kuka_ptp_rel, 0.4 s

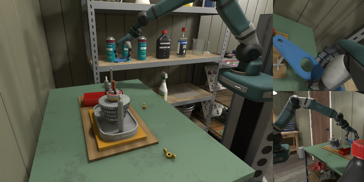R joints 19 30 87 26 4, 680 -190 991, 1 4 -100, 93 -37 0, 44, tips 15 18 124, 24 78 125, 6 76 125. Torso joints 566. Camera 716 764 1176, -11 -92 -38, -99 12 1

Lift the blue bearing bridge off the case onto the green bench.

PTP_REL {A1 3.92, A2 6.68, A3 1.41, A4 -8.12, A5 0.75}
GRIP(29.1)
